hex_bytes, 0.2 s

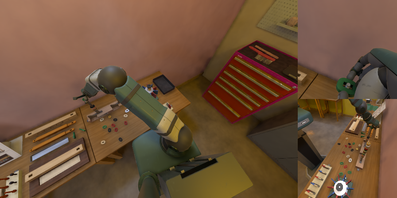R -496 688 430, -37 90 -21, -50 0 87, 14, tips 17 26 106, 18 65 107, 6 44 68. Base. Camera 978, 0 84 54, 100 0 0

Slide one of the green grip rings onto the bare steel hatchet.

7C27FF87C800800800E17800800800800800800800800800800800800
